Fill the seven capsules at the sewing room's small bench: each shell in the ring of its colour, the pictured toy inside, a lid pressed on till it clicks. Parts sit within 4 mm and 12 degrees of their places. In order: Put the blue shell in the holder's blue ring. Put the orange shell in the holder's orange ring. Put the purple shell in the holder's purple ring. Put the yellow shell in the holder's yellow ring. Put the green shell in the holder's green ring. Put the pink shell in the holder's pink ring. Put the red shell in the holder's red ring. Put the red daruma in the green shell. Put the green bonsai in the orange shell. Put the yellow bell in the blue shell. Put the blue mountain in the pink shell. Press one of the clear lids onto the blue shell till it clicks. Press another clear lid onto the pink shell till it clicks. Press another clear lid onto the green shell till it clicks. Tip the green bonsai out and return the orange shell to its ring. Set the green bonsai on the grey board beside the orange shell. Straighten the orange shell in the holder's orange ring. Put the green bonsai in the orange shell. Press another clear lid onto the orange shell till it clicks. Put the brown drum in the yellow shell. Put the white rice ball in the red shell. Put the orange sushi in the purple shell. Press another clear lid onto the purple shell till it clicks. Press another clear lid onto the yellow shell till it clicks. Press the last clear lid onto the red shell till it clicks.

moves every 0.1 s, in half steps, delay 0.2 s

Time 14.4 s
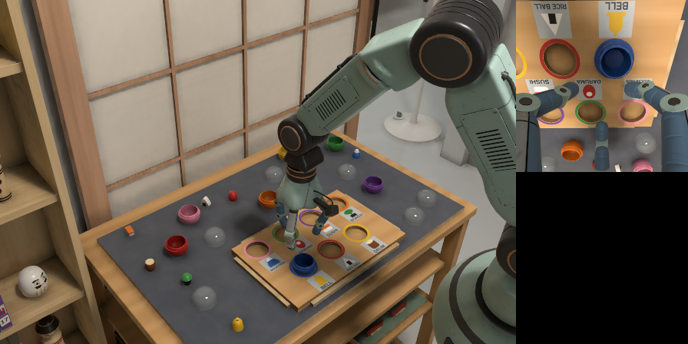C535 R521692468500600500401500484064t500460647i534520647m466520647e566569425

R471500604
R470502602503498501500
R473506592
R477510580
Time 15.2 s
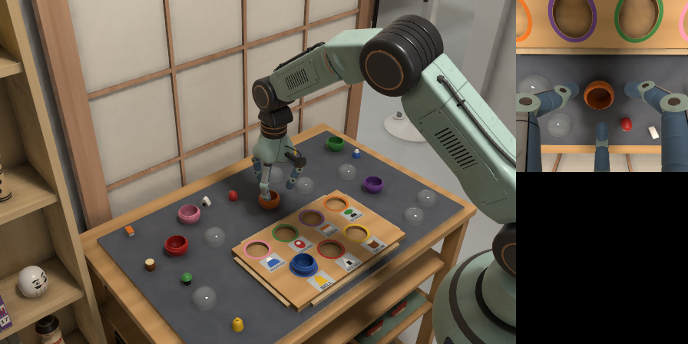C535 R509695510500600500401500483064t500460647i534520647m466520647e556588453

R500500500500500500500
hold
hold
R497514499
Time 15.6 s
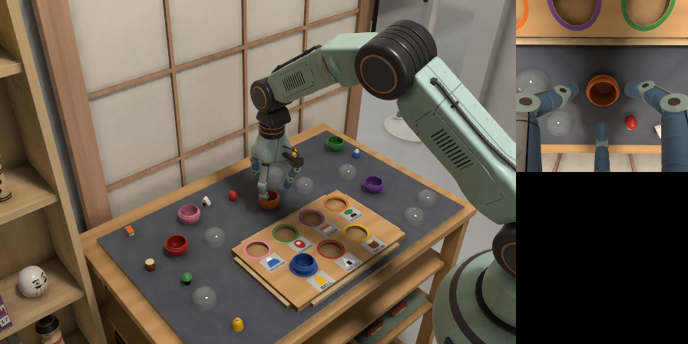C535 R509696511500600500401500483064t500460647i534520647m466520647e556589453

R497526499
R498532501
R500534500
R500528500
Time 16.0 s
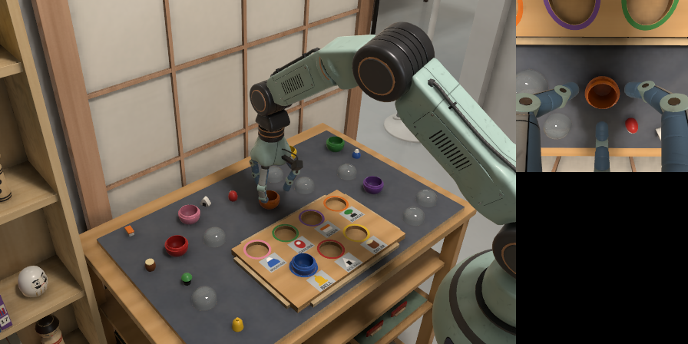C535 R508699511500600500401500483064t500460647i534520647m466520647e555590454

R498518501
R500510500
hold
hold
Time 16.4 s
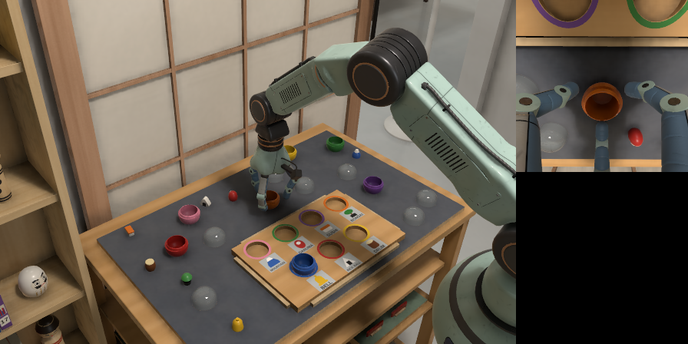C535 R508705511500600500401500483064t500460647i534520647m466520647e553593455

hold
Rt500505500i495498500m504497500
hold
Rt500505500i495497500m504497500
Rt500505500i495497500m505498500
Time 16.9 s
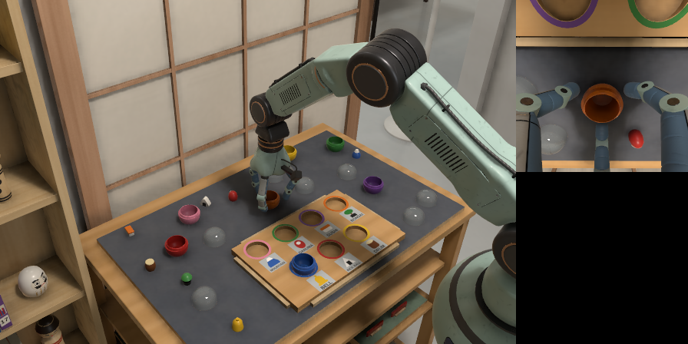C535 R508705511500600500401500483059t500462647i532519647m467519647e553593455

Rt500505500i495497500m505498500
Rt500505500i495497500m505498500
Rt500502499i497498499m503498499
Rt500505498i493496497m507496497
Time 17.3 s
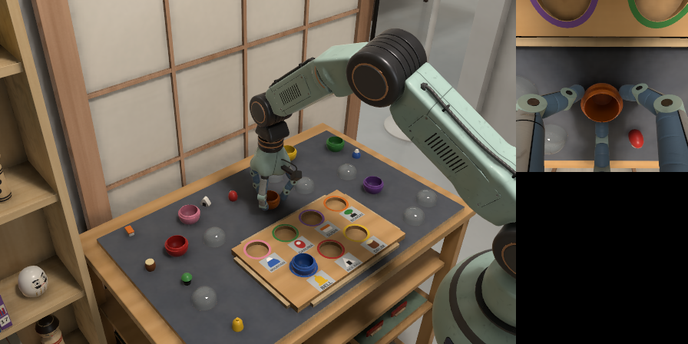C535 R508705511500600500401500483049t500468647i528516647m472516647e553593455

Rt500508497i489493495m511493496
Rt500509497i488493496m511494496
R500492500i489494496
R500478500
R508462499
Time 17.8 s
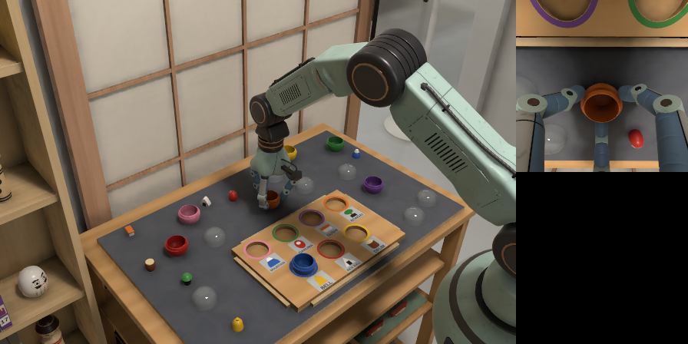C535 R508705511500600500401500483046t500468646i526515646m472515646e553593455

R525450498i490493496
R549450495
R580464493
R599480491
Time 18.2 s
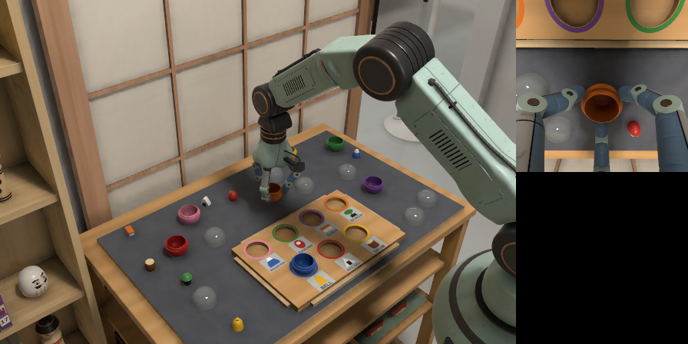C535 R510698511500600500401500483046t500469646i526516646m473515646e556588453

R607492490
R603500491
R592504491
R576508493
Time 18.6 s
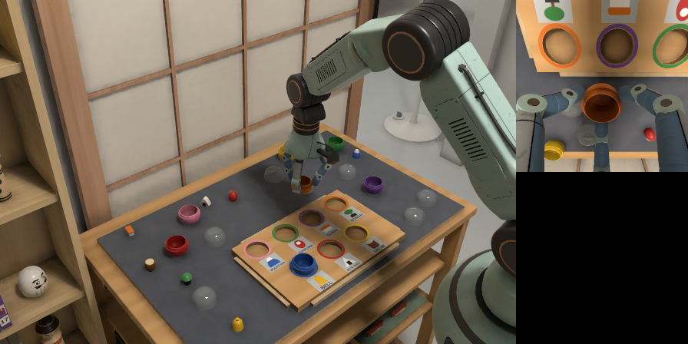C535 R530692509499600500401499483046t500469646i526515646m473515646e566577449

R556512495
R533512497
R515506499
hold
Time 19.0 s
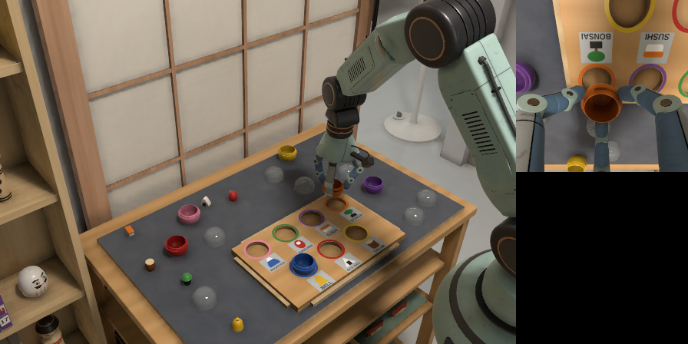C535 R548694508499600500401499483046t500469646i526515646m473515646e573572449

hold
R497512499
R499526498
R500534500
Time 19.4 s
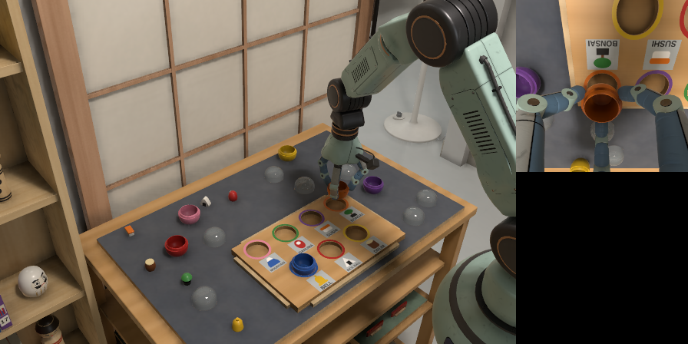C535 R549695508500600500401500483046t500469646i526515646m473515646e573573449

R500534500
R500526500
R499518498
R500510500
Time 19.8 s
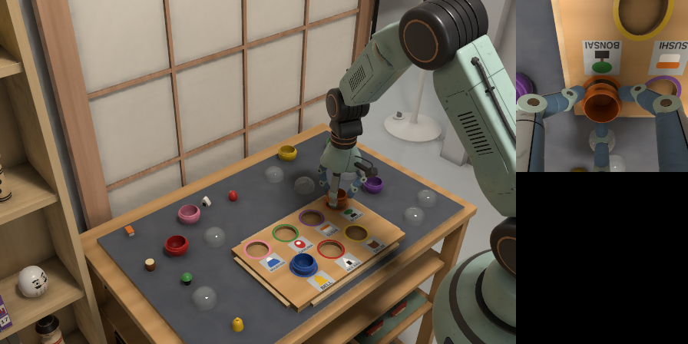C535 R549701507500600500401500483046t500469646i526515646m473515646e571575452

hold
hold
R500500500
Rt500506498i493495497m508496497
R500496500t500502499i497498499m503499499
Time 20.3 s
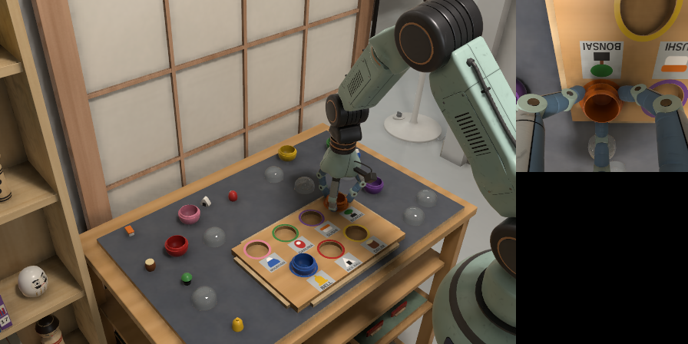C535 R549704507500600500401500483046t500469646i526515646m473515646e571576453

R500494500t500499500i501501500m499501500
R500490500t500497500i503502500m497501500
R500484500t500495500i504502500m496502500
R503470503t500493500i507504500m494504500
R511458507t500495500
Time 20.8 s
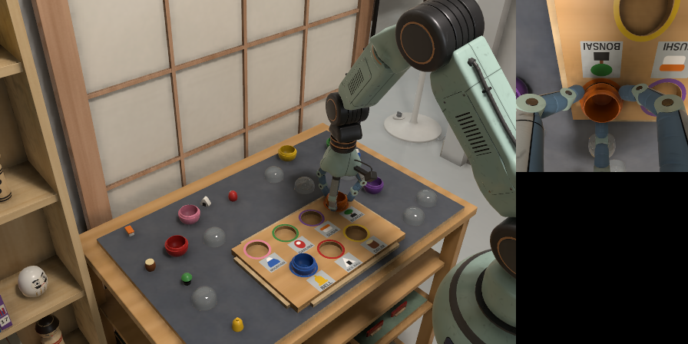C535 R549702507500600500401500483051t500466646i529517646m470516646e571575452

R531460521m497502500
R553468537i501501500
R570482550
R577494556
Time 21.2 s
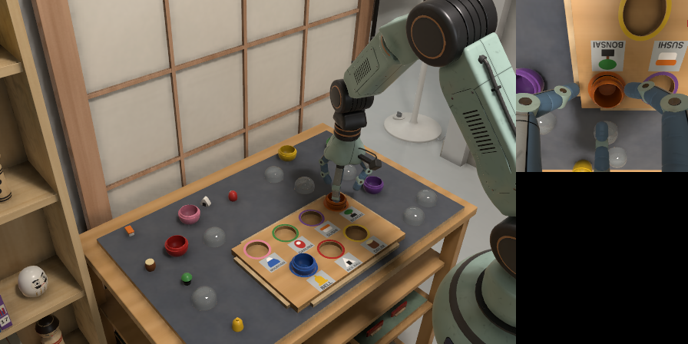C535 R554694511500600500401500483064t500460646i535520646m465520646e577572451

R573504551
R562510544
R545516531
R530520519
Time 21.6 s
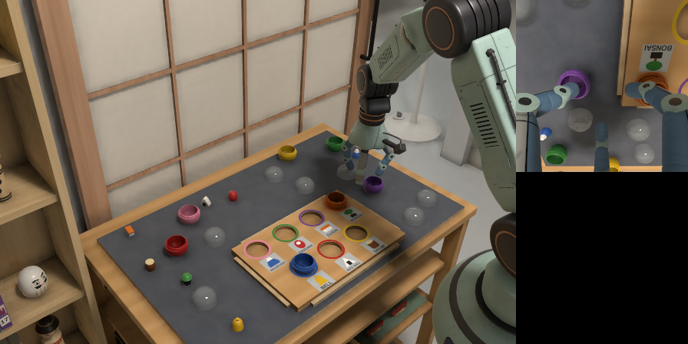C535 R569693522499600500401499483064t500460646i534520646m465520646e583573459

R515514512
hold
R500500500
hold
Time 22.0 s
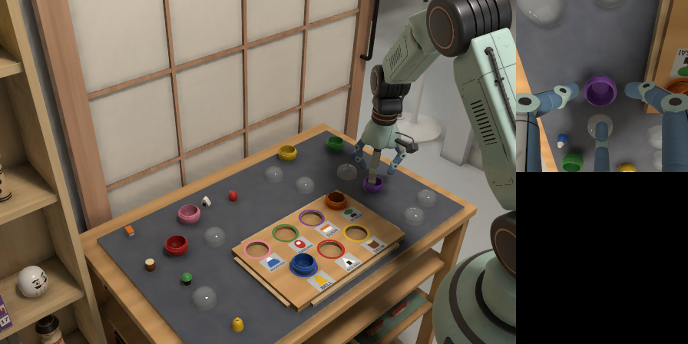C535 R575696526500600500401500483064t500460646i534520646m465520646e585575462

R500502500
R500512500
R500524500
R500532500
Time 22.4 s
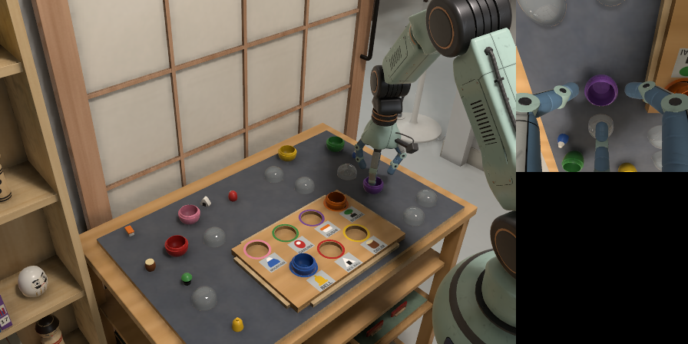C535 R575697526500600500401500483064t500460646i534520646m465520646e585575462

R501534502
R501526502
R501518502
R500510500
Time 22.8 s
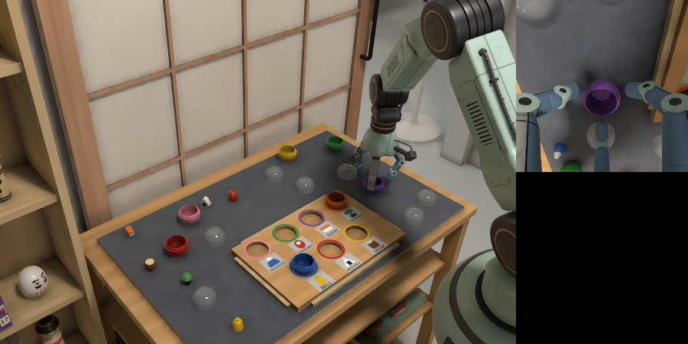C535 R575703526500600500401500483064t500460646i534520646m465520646e583578466

hold
hold
hold
Rt500504500i496497500m504498500
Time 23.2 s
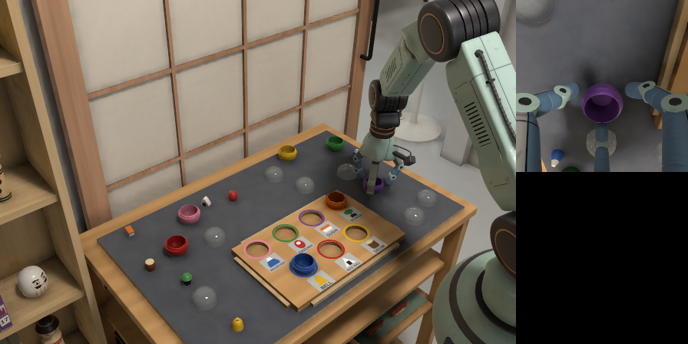C535 R575705526500600500401500483064t500460646i534520646m465520646e583579467

hold
Rt500504500i496498500m504498500
Rt500504500i496498500m504498500
Rt500504500i496498500m504498500
Rt500504500i496498500m504498500
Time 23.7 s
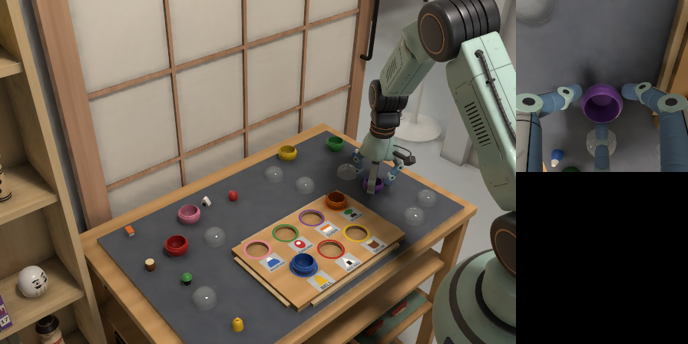C535 R575705526500600500401500483055t500465646i530518646m469518646e583579467

Rt500504500i496498500m504498500
Rt500501499i498498499m502499499
Rt500504499i494496498m507496498
Rt500508498i489494496m511494496
R500492500t500508498
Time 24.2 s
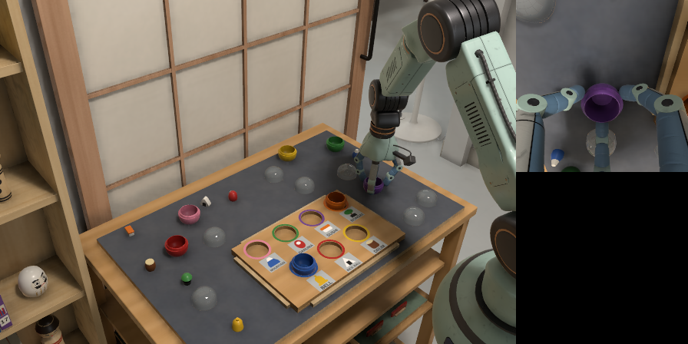C535 R575705526500600500401500483049t500468646i528516647m472516647e583579467

R500478500
R494462494
R480450486i491494497
R460452470
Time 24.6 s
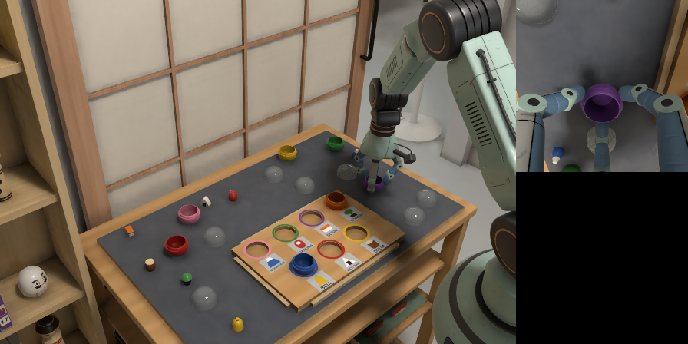C535 R575702526500600500401500483046t500469646i526516646m473516646e584577464

R437464452
R421478439
R414490435
R414498435
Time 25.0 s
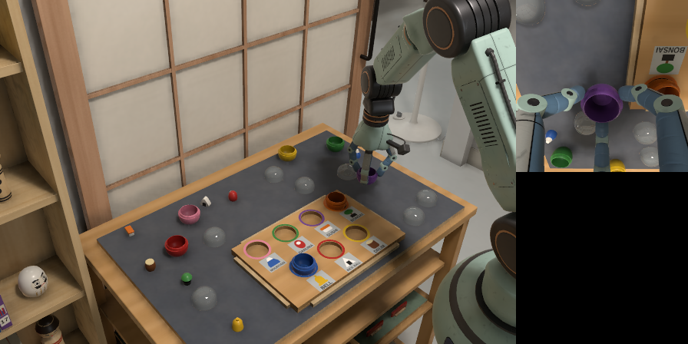C535 R565693518500600500401500483046t500469646i527515646m473516646e580572453

R411500434
R416502436
R425504444
R440508455
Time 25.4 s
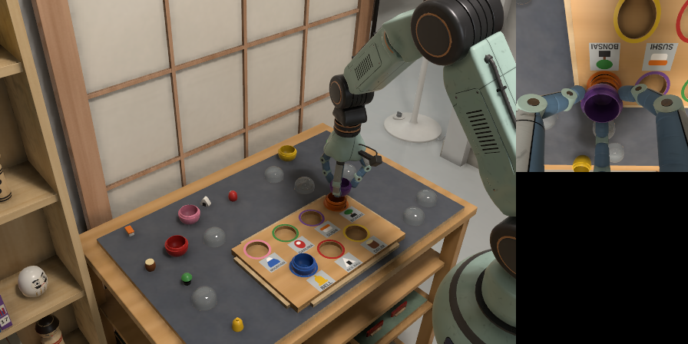C535 R548692505500600501401500483046t500469646i527515646m473516646e574571446

R456512467
R474512480
R488506491
R497502499
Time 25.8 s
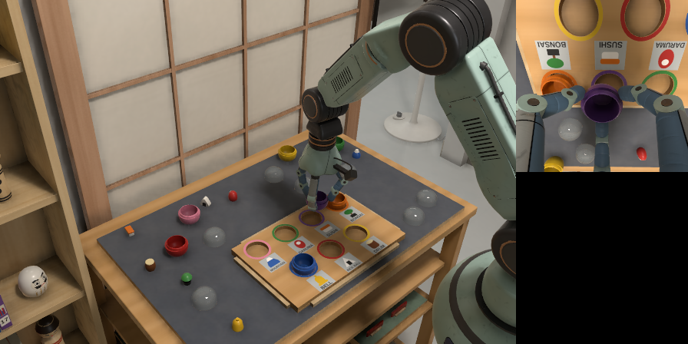C535 R535694495500600500401500483046t500469646i527515646m473516646e568572440

hold
hold
hold
R501514502
R501526504
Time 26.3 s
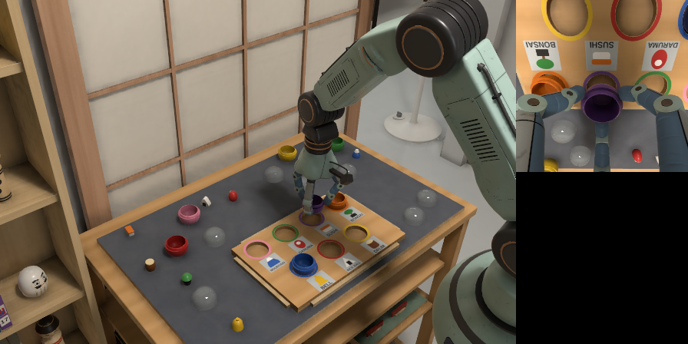C535 R533695494500600500401500483046t500469646i527515646m473516646e567572440

R501534502
R500534500
R500526500
R500518500
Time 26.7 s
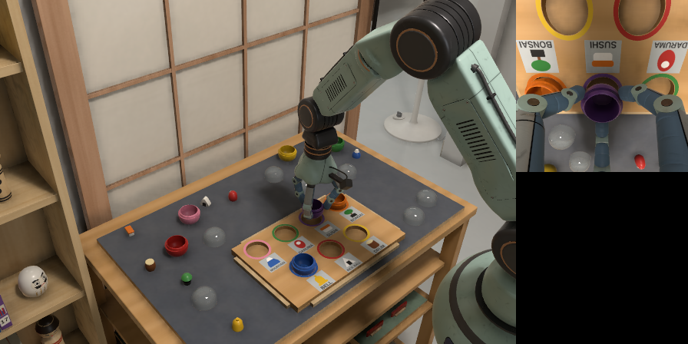C535 R533700494500600500401500483046t500469646i527515646m473516646e565575443

R500510500
hold
hold
R500498500t500506498i493495498m507495498
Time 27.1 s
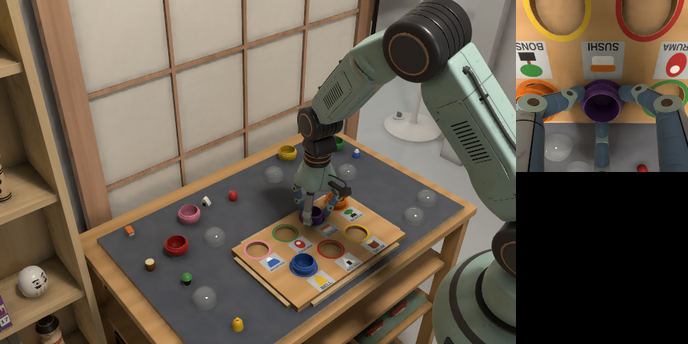C535 R533704494500600500401500483046t500469646i527515646m473516646e564576444

R500494500t500502499i498498499m502498499
R500488500t500499500i501501500m499501500
R501482502t500497500i503502500m497502500
R500470506t500495500i504503500m496503500
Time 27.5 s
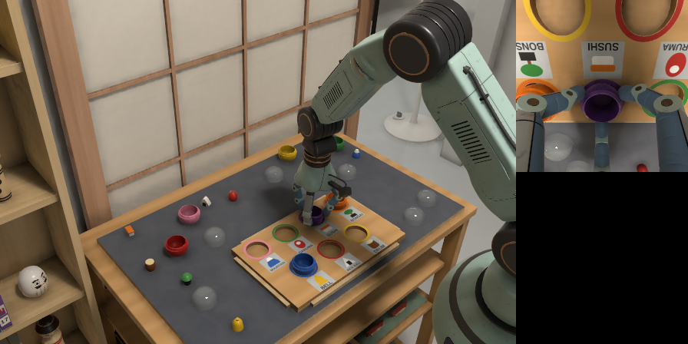C535 R533703494500600500401500483047t500468646i527515646m473515646e564576444

R497460516t500493500i506504500m494503500
R492460543t500495500i505503500
R488468570
R485482590
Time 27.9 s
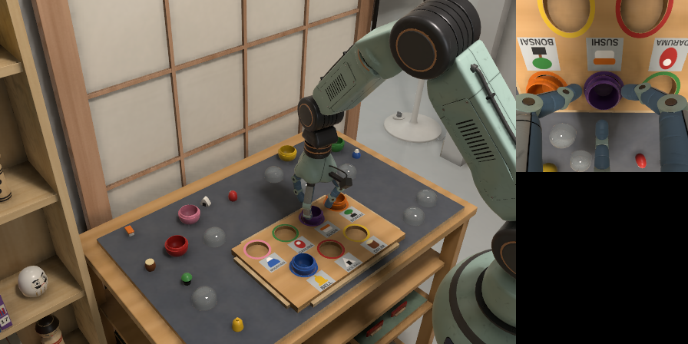C535 R533696497500600500401500483060t500461646i532519646m467519646e567574444

R485492603
R485498607
R483502608
R482502606503500501500
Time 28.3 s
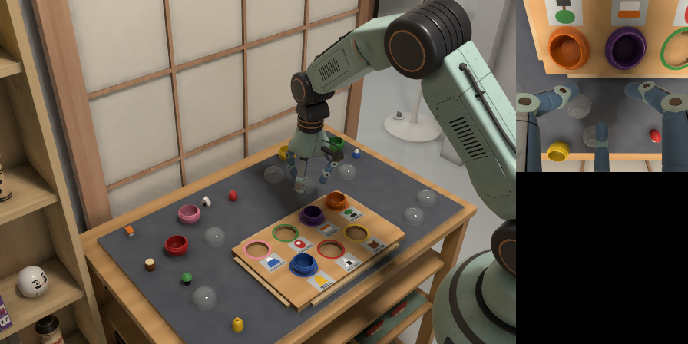C535 R530692517500600500401500483063t500460646i534520646m465519646e565582457

R483500603
R484500605
R483502603503500501500
R482506595
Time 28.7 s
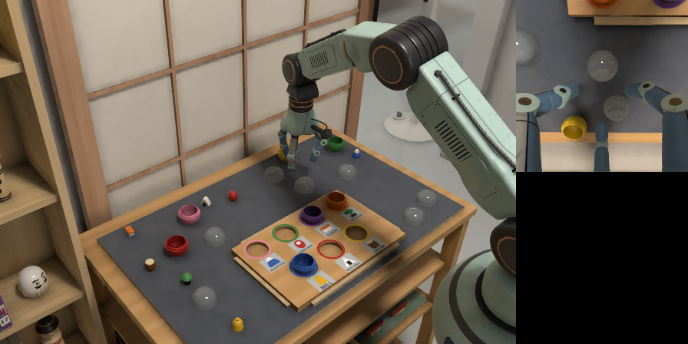C535 R526692540500600500401500483064t500460646i534520646m465520646e564598472

R484510582
R490516561
R493520541
R495512521
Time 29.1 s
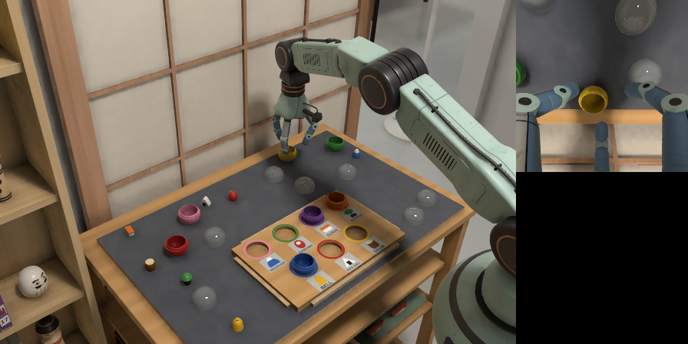C535 R523694558500600500401500483064t500460646i534520646m465520646e565615483

hold
hold
R500500500
R500502500
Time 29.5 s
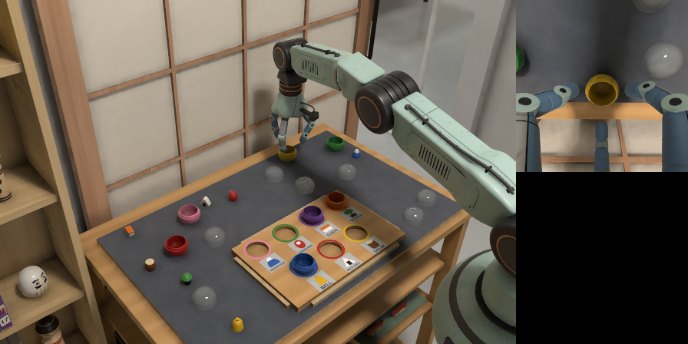C535 R522696563500600501401500483064t500460646i534520646m465520646e565626488

R500512500503500501500
R500524500
R500530500
R500534500
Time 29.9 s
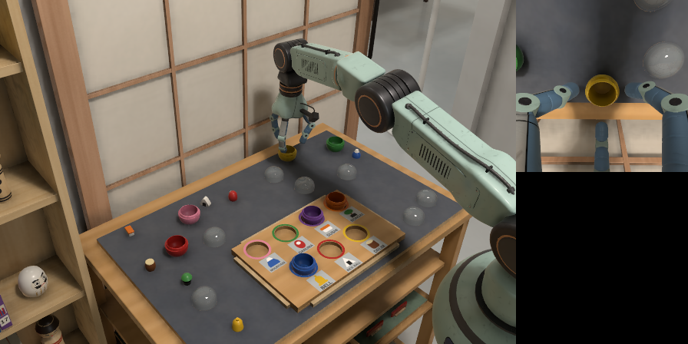C535 R522698563499600501401499483064t500460646i534520646m465520646e565625487

R498528501
R500518500
R500510500
hold
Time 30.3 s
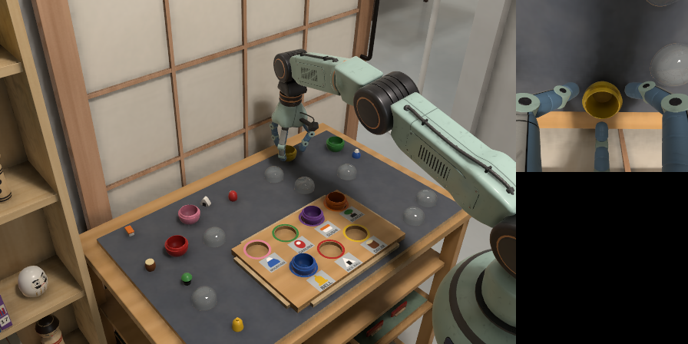C535 R522704563499600502401499483064t500460646i534520646m465520646e565627487

hold
hold
Rt500504500i496497500m504498500
hold
Rt500504500
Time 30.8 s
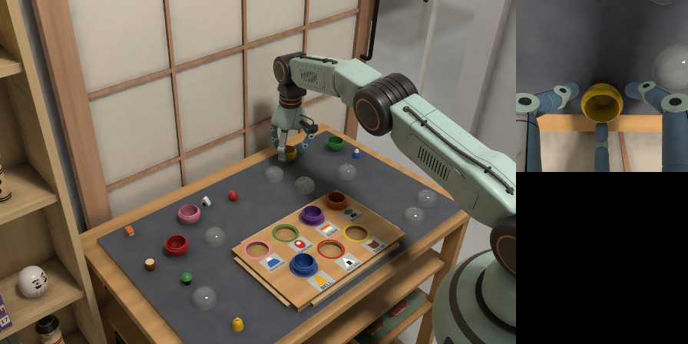C535 R522705563499600502401499483063t500460646i534520646m465519646e565627488

Rt500504500i496498500m504498500
Rt500504500i496498500
Rt500504500m504498500
Rt500504500i496498500m503498500
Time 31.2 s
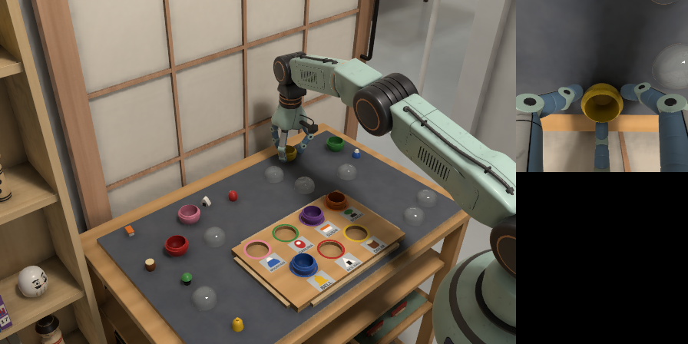C535 R522705563499600502401499483051t500467646i529517646m471517646e565627488

Rt500501500i499500500m500500501
Rt500502499i496498499m503498499
Rt500505498i492495497m508495497
Rt500508498i489493496m512494496
hold
R500492500i491494497m510495497
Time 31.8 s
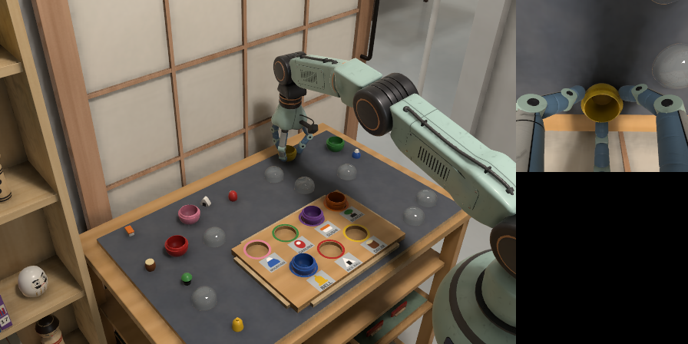C535 R522705563499600502401499483046t500469646i526516646m472515646e565627488

R500478500501500502500
R504460492
R511448477i490495497
R520450453
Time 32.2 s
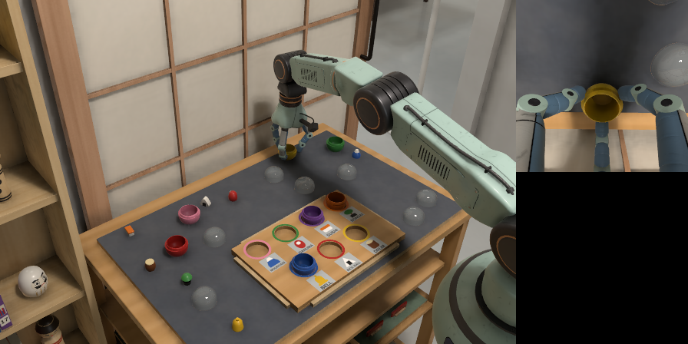C535 R522702563498600502401499483045t500469646i526515646m473515646e565623486

R532462427
R540476408
R543490398
R545500397
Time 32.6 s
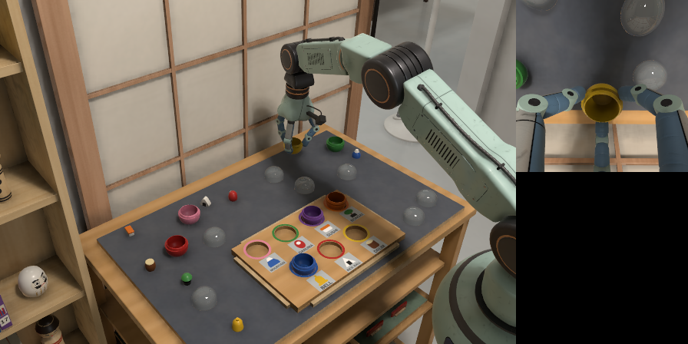C535 R527693551498600503401498483045t500469646i526515646m473515646e566598474

R546502397
R546502395
R545502397
R545502399
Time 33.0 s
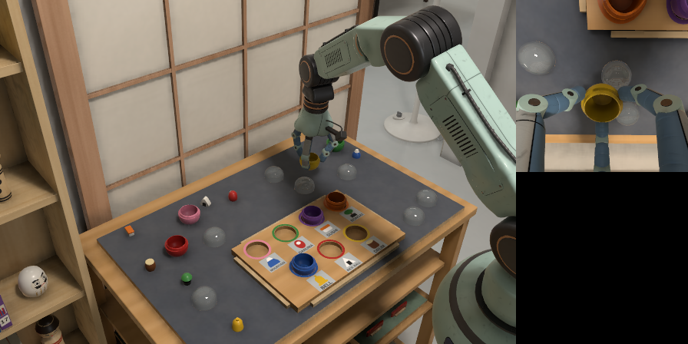C535 R536692532498600503401498483045t500469646i526515646m473515646e569584462

R545502397
R544500396
R545500397
R541502405
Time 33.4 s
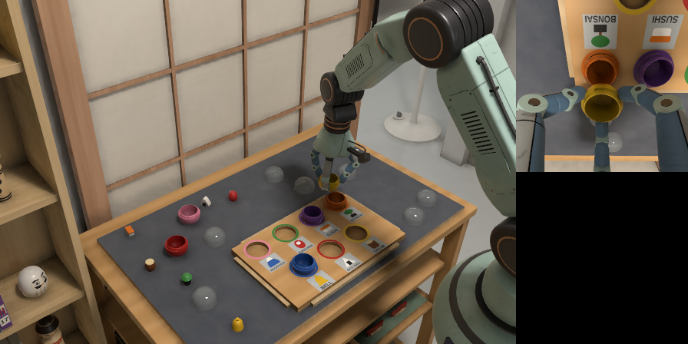C535 R547692506498600503401498483045t500469646i526515646m473515646e575570444

R538504415
R531508430
R522514448
R512514468
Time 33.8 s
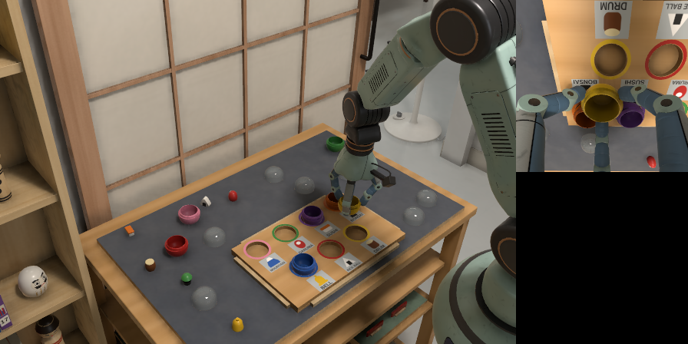C535 R555693488498600503401498483045t500469646i526515646m473515646e578564434

R504506488
hold
hold
R500514500
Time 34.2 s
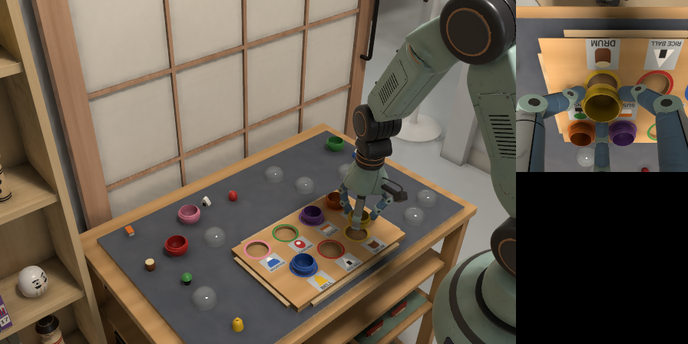C535 R558695481498600502401499483045t500469646i526515646m473515646e580563430

R500528500
R498534501i491494497m509494497
R498534501
R500526500
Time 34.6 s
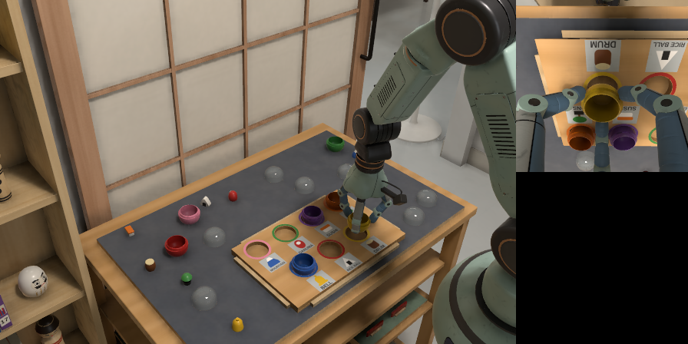C535 R558698481498600502401499483045t500469646i526515646m473515646e578564432

R500518500
hold
hold
hold
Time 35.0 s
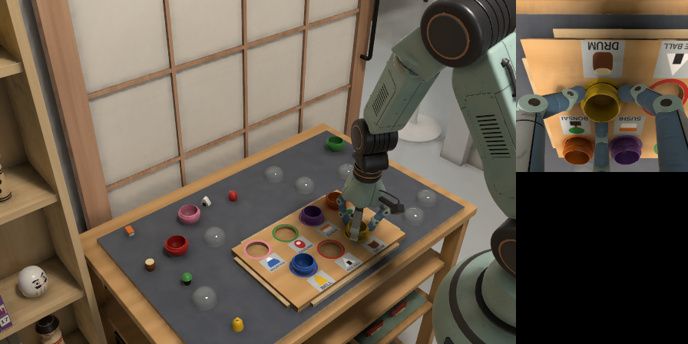C535 R558704481498600502401499483045t500469646i526515646m473515646e575567436

R500500500t500506498i493496498m507496498
R500496500t500502499i498498499m502499499
R500490500t500499500i501500500m499501500
R500484500t500497500i503502500m497501500
R502470506t500495500i504502500m496502500
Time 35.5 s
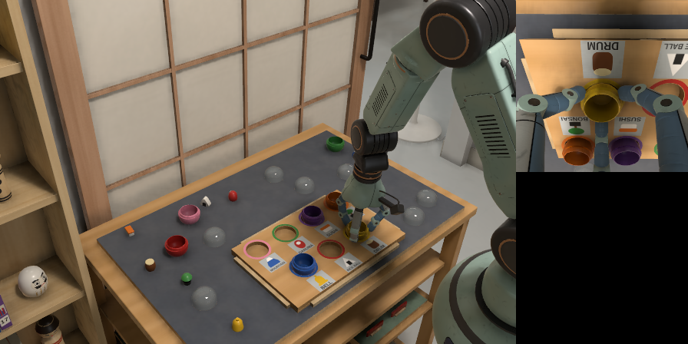C535 R558703481498600502401499483046t500469646i526515646m473515646e575567436

R502456516t500492500i507504500m494504500
R498458543t500494500i505503500
R497468571499500498500
R499482594
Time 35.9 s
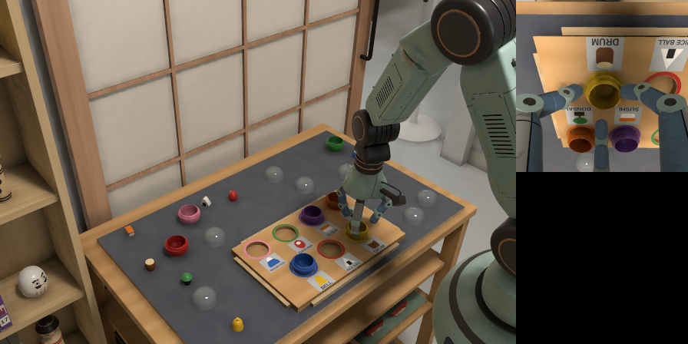C535 R558697482498600502401499483056t500463646i531518646m468517646e578564433

R500492604
R499498606500500500500
R497500607
R497500607500500500500
